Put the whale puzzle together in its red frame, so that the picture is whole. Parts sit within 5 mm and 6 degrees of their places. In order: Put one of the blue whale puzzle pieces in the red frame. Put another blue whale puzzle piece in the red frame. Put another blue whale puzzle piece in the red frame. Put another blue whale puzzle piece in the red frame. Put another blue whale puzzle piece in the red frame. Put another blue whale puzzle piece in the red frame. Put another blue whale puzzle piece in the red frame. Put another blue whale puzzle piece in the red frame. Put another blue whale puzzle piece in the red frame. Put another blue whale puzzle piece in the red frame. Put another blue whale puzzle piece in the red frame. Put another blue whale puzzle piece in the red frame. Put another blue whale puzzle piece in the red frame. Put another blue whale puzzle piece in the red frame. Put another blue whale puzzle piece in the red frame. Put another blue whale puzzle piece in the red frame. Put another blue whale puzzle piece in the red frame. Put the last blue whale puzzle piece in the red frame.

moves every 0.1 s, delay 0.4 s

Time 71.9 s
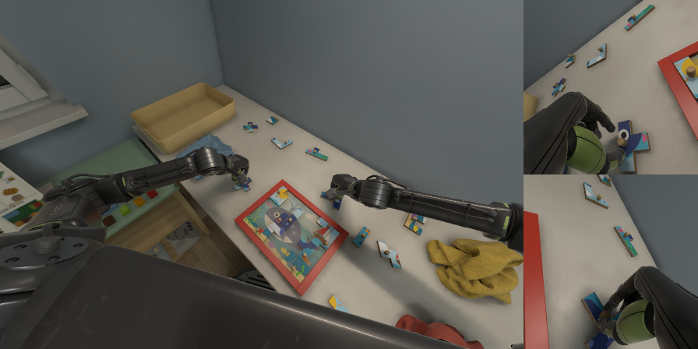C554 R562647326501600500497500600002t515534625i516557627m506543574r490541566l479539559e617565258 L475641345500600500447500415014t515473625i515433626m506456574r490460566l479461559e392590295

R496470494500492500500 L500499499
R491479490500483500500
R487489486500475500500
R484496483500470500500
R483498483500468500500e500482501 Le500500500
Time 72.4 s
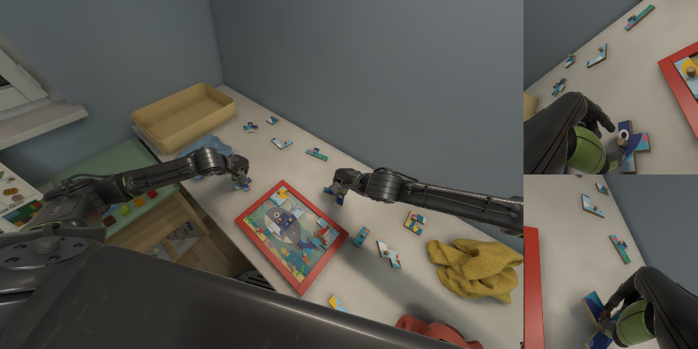C554 R561637326501600500494500600001t515534624i516557625m506544571r490541563l479539558e618559257 L475641345500600500447500415014t515473625i515433626m506456574r490460566l479461559e391590295

R482499482500467500500
R482499483500467500500e495481509
R483499483500468500500e493485511
R484499484501469500500e494491510
R484500484501469500500e496508507
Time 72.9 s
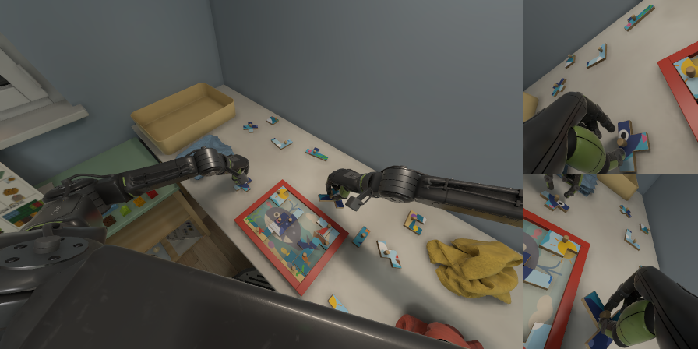C554 R554633318501600500447500585001t515534624i516557625m506544571r490541563l479539557e620552254 L475641345500600500447500415014t515473625i515433626m506456574r490460566l479461559e391590295

R483499482500468500500e498516505
R482500481499467500500
R482499482500467500500
R482499481500467500500
R483499481500467500500
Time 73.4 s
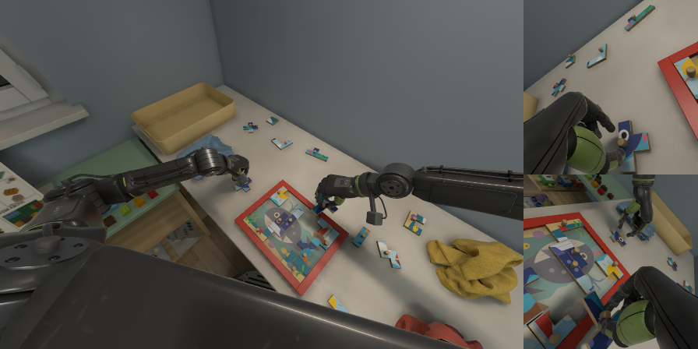C554 R545633310500600500409500541001t515534624i516557625m506544571r490541563l479539557e618547258 L475641345500600500447500415014t515473625i515433626m506456574r490460566l479461559e392590295

R482500482500467500500e485506521 L500499499
R482500482500467500500e481505524
R483499482500467500500e481504523
R483499482500468500500e478504524 Le500499502
R483499482500468499500e476503524
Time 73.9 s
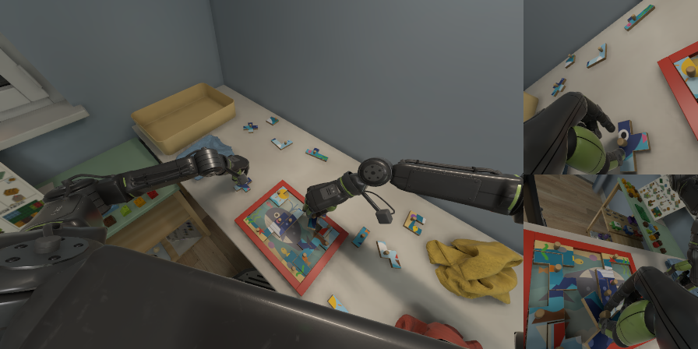C554 R535634300500600500402500481001t515534624i516557625m506544571r490541563l479539557e614555265 L475642345500600500447500415014t515473625i515433626m506456574r490460566l479461559e392591295

R482499482500467499500e471502526
R483501482500468500500e470504524
R484502482500469500500e469505522
R487506485500475500500e472505518
R491512489500482500500
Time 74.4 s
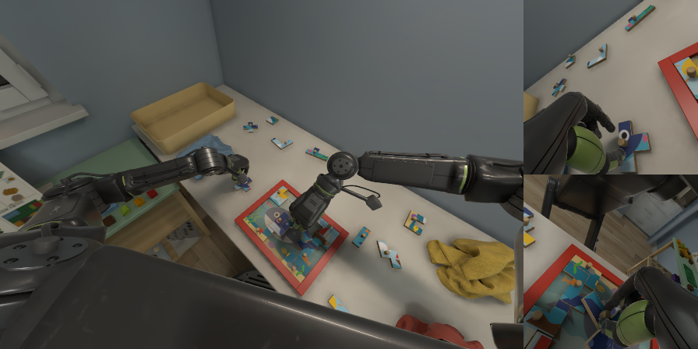C554 R526633291500600500431500428001t515534624i516557625m506544571r490541563l479539557e603556277 L475641345500600500447500415014t515473625i515433626m506456574r490460566l479461559e392590295

R496516494500490500500
R499515498
R501509499
R501503499t501503499m500500499r500500499l500501499
hold
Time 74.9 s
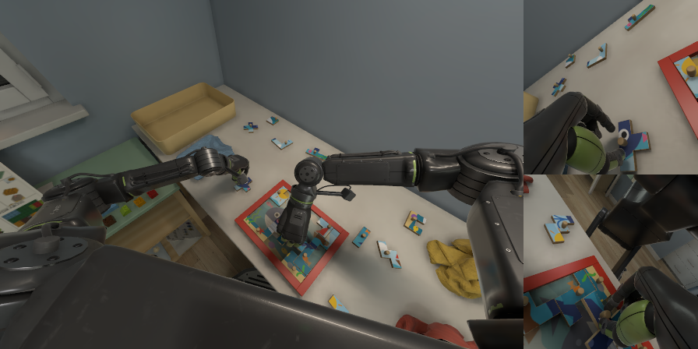C555 R519637284500600499470499405001t515534624i516557625m506544571r490541563l479539557e589559288 L476641345500600500447500415014t515473625i515433626m506456574r490460566l479461559e392590295

hold
R500502498503503502500
R500505497505505504500
hold
R501501499501501502500
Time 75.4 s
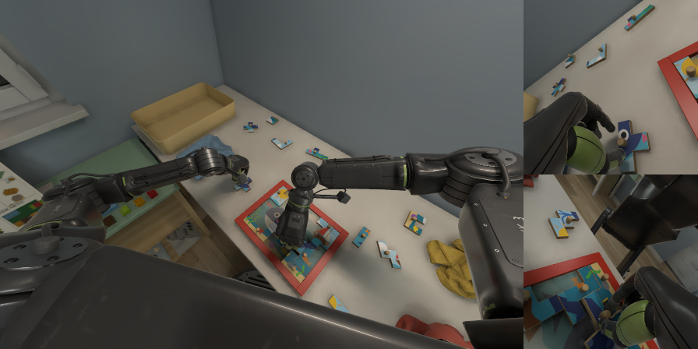C555 R519641284500600499471499404002t515534624i516557625m506544571r490541562l479540556e587562288 L476641345500600500447500415014t515473625i515433626m506456574r490460566l479461559e392590295

hold
R500499499
hold
R501499499500499500500
R501499499501498500500
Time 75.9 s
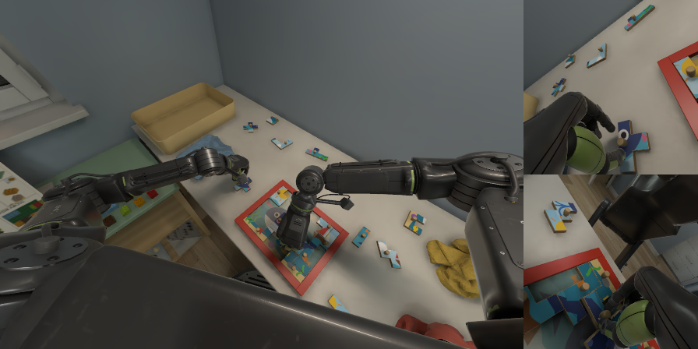C554 R519642284496600504467502406002t515534624i516557625m506544571r490541562l479540556e590563286 L475641345500600500447500415014t515473625i515433626m506456574r490460566l479461559e392590295

R500500499
R500502499
R501504499
R501504499
R501505499500499500500
R500505499
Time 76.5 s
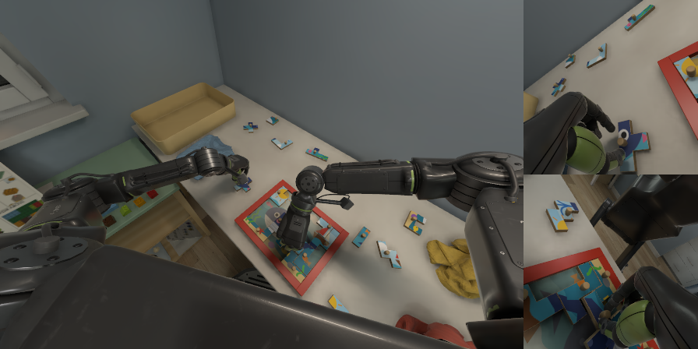C554 R519642284496600504468503405002t515534624i516557625m506544571r490541562l479540556e590563286 L475641345500600500447500415014t515473625i515433626m506456574r490460566l479461559e392590295

R500503499
hold
R501500499
hold
hold
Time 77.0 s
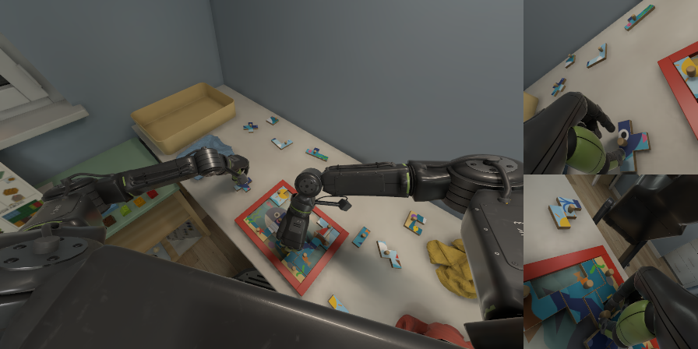C555 R519645284496600504469502405002t515534624i516557625m506544571r490541562l479540556e589565287 L475641345500600500447500415014t515473625i515433626m506456574r490460566l479461559e392590295

hold
R501499499t500502500i500498500 L501503499t500494500i500506500
Rt500499500i500499500 L502507499
Rt500498500i500502500 L502510498i500506500
R500499499t500496500i499504500 L501509498501501500500t500495500i501507500
Rt500492500i499510500m500500501r500500501l500500501 L500505499t500495500i501506500
R500497499t500494500i499509500m500500502r500500502l500500502 L500501499500500500500i501507500
R501489499t500497500m500500502l500499502 Lt500499499i500503499
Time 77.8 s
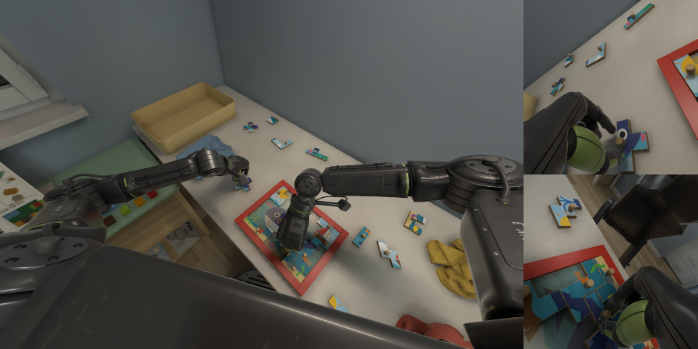C554 R519645284496600504469503405002t515533624i516557626m506544570r490541562l479540556e590565287 L476643345500600500447500415008t515470625i515436626m506456574r490460566l479461559e392591295

R504480499500501500500m500500502r500500502e506486499 L501497499t500497499i500504498m500500498r500500499l500500499
R516480502500505500500m500500502r500500502l500500501e516485492 L501485499m501500497r500500498l500500498
R531484505499510500500l500500501e530487481 L501472500500501500500
R546490507499516500500e540489470 L505467501500505500500m500501498r499499498
R556496509499519499500e543493462 L511471502500510500500
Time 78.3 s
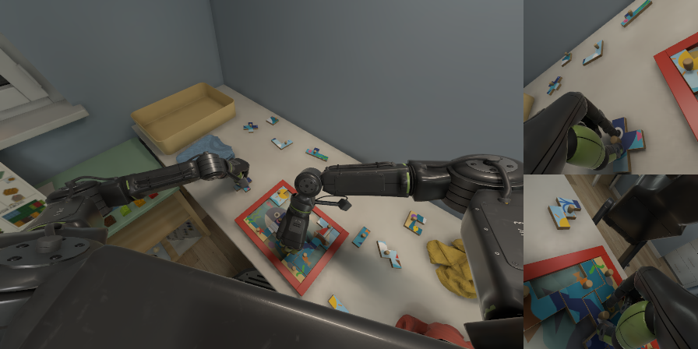C554 R519644284496600504469503405014t515526624i515567626m506544572r490541564l479540558e590564286 L476646345500600500446500416002t515466625i516442627m506456574r490460566l479461559e392592294

R560499510499520499500e541493458 L520481504500520500500
R559499510499520499500 L527491506500529500500
R559499511500520499500 L529497505500534500500
R558499511500520499500 L529498504501535500500
R559499510499520500500e518497466 L527499501501535500500
